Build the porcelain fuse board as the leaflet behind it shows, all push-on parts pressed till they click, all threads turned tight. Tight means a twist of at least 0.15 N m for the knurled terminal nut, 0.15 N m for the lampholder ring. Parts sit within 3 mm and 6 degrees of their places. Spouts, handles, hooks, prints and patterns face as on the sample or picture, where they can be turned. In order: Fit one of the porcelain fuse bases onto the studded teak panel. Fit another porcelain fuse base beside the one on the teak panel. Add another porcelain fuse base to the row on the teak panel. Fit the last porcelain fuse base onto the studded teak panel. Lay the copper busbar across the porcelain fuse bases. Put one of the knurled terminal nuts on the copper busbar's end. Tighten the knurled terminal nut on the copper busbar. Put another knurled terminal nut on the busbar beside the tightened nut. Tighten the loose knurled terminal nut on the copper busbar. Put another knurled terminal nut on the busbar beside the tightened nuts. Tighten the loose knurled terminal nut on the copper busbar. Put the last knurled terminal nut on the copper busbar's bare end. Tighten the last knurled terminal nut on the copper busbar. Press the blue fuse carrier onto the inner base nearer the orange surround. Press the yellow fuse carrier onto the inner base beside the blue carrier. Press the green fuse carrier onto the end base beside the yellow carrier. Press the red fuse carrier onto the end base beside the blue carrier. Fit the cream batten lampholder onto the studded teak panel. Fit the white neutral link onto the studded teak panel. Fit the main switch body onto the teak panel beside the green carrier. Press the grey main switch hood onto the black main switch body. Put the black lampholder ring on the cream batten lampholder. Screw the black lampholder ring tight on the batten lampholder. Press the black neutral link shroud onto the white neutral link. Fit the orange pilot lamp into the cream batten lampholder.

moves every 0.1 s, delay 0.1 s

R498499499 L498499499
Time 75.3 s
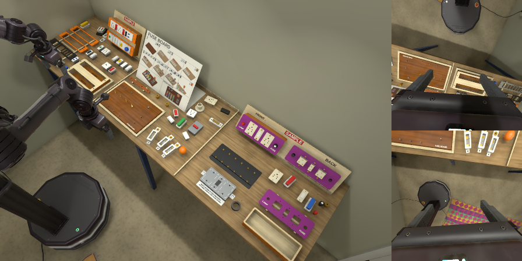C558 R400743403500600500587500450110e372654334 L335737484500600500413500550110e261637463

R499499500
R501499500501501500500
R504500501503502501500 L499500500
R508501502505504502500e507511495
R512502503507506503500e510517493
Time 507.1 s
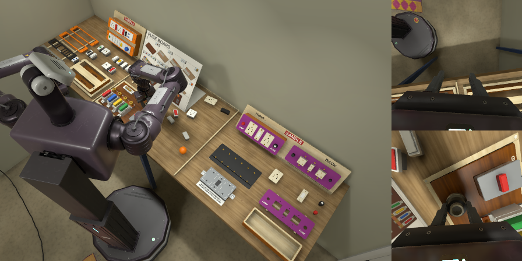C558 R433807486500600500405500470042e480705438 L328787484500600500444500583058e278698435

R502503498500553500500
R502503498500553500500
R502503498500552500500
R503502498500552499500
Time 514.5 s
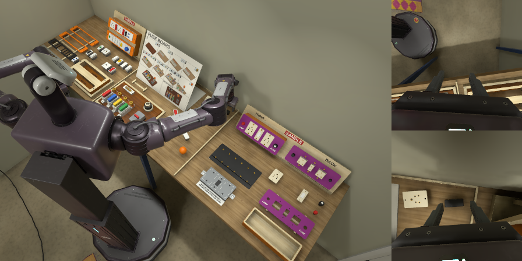C558 R546805482512597522587500451063e518706401 L329786484500600500444500583058e278698434

hold
hold
R496502502501501499500
R493506504501502499500
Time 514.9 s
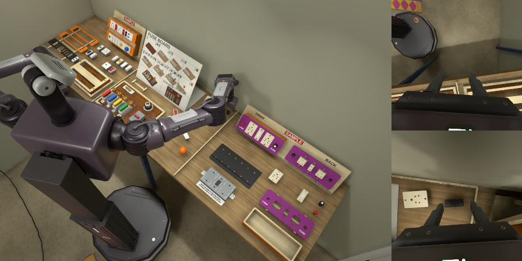C558 R545806482512597522587500450063e517706401 L329786484500600500444500583058e278698434

R494513502
R498517500
R500518499
R500516499
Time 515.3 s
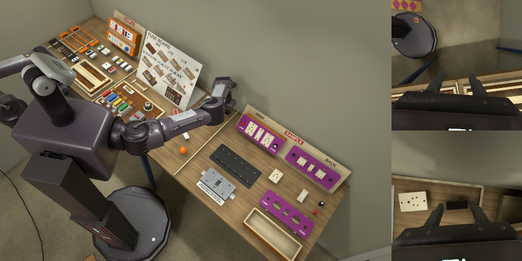C558 R544813483513597522586500449063e516710404 L329787484500600500444500583058e278698434

R499509498
hold
R499499499
R499499499500500500460
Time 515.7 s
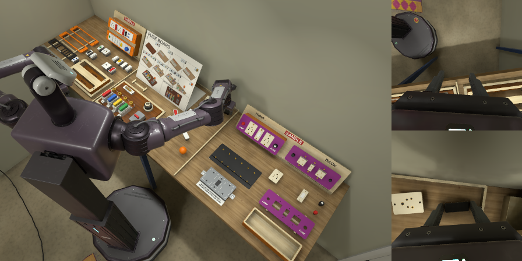C558 R544815483513597522586500449063e515711405 L329786484500600500444500583058e278698434

R499499499500500500460
R499499499500500500460
hold
R499499499500500500490
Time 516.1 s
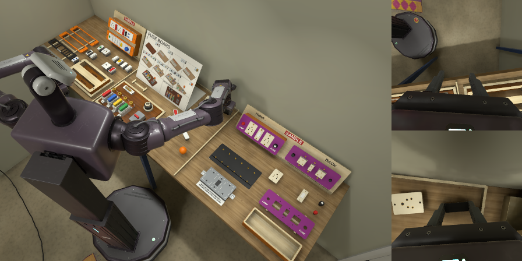C558 R544815483513597522586500449053e515711405 L329787484500600500444500583058e278698434

R499499498500500499490
R500499498500500499490e498499504
R500499499e497498506
hold
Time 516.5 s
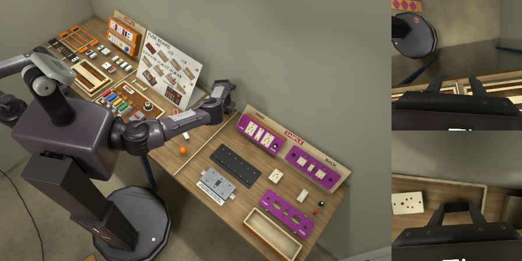C558 R544815483514597522586499449053e515711405 L329786484500600500444500583058e278698434

hold
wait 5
R498499499
hold
hold
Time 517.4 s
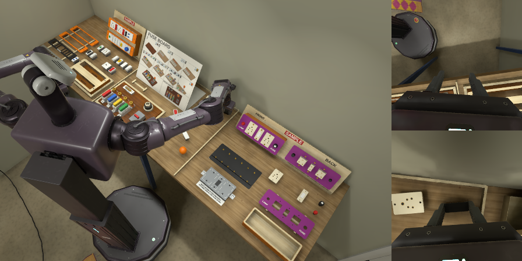C558 R544815483514597522586499449053e515710405 L329787484500600500444500583058e278698434

hold
R499488499501500501500
R499477499
R499470498
R497468498500498500500
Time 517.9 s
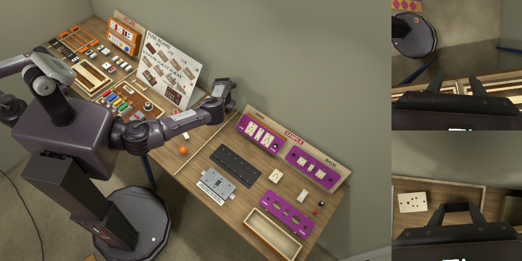C558 R544809483513596523586501449053e517707402 L329787484500600500444500583058e278698434

R487466494500490500500
R473466490500481500500
R458478485500470500500
R446492481499461500500e507490481
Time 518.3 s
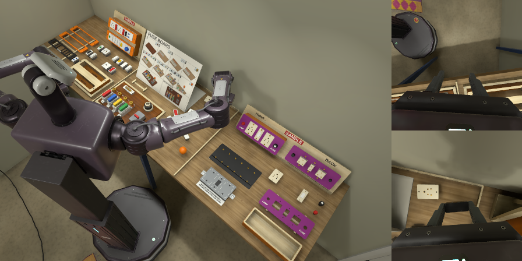C558 R536795481508596525595500468053e521701392 L329787484500600500444500583058e278698434

R441499479499457500500
R440500479500456501500
R441501478500457501500
R442500477500457500500
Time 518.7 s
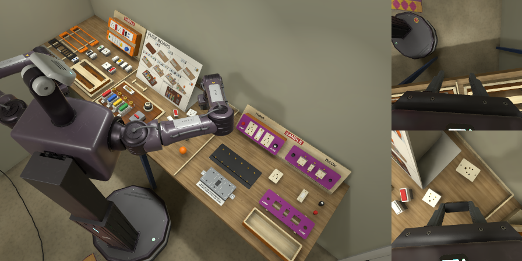C558 R510795472491597525595500532053e523699385 L329787484500600500444500583058e278698435

R442499477500457500500
R442499477500457500500e496495512
R442499476499457500500e495493519
R443499476499457500500e493494524
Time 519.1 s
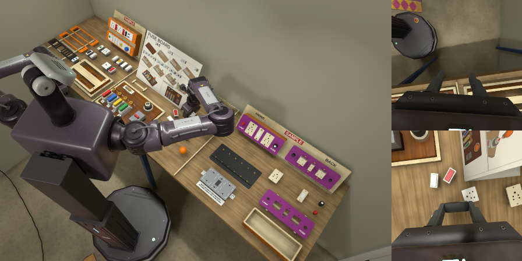C558 R485795462479597514556500583053e522697389 L329787484500600500444500583058e278698435

R444500476500457500500e490496528
R444500476500457501500e487494533
R446499476500458501500
R450499478500460500500
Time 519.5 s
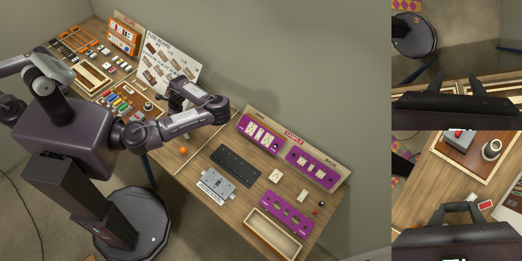C558 R463795453474597500501501600053e519695398 L329787484500600500444500583058e278698435

R461500482500469500500
R473499488500479500500
R487499493500490501500
R497499497500497501500
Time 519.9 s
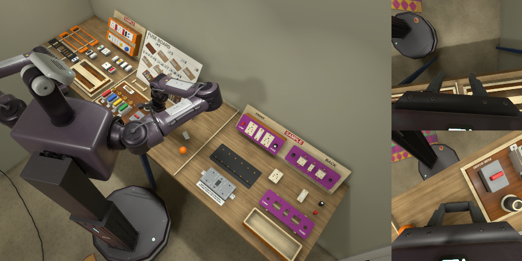C558 R445794446478597487453501588053e512694412 L328787484500600500444500583058e278698435

hold
hold
hold
hold
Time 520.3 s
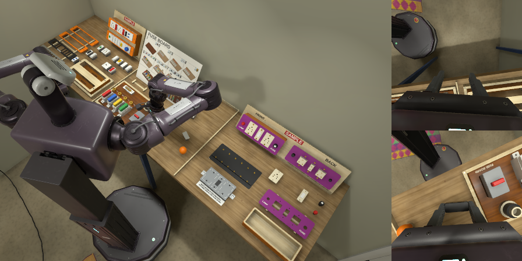C558 R445794446477596487452500588053e512694412 L329787484500600500444500583058e278698435

R501500500
hold
hold
hold
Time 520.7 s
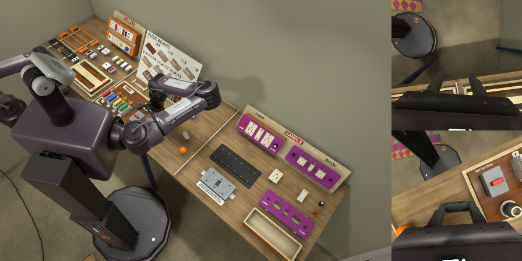C558 R445795446477596487452500588053e512694412 L328787484500600500444500583058e278698435

B501503498
B506513491
B513526482
B519538475
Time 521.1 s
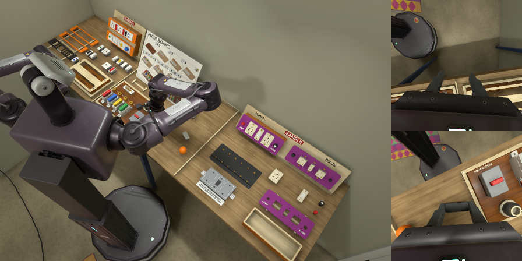C558 R444794447476596488455500589053e508694412 L328786488500600500447499585058e275698441

B523546470
B524550467
B524549467
B522544470
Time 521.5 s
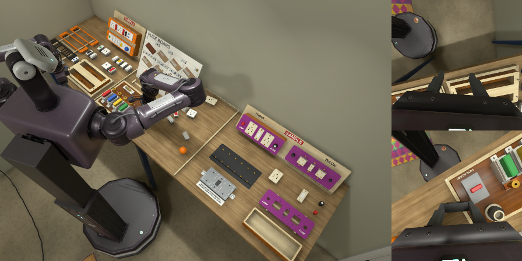C558 R431795458476597490463501593053e494694415 L321787510500600499455501589058e265698467

B517535476
B511523484
B505510493
B502507495
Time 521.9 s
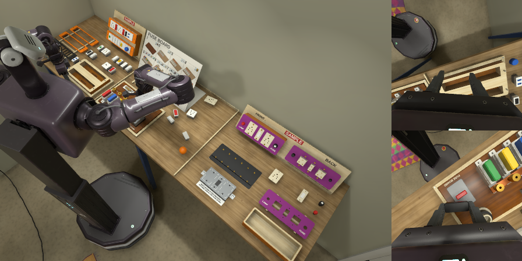C558 R427795464475597491468501595053e487694417 L319787521500600500460501592058e261698481

B504515490
B508529482
B512541475
B514549471
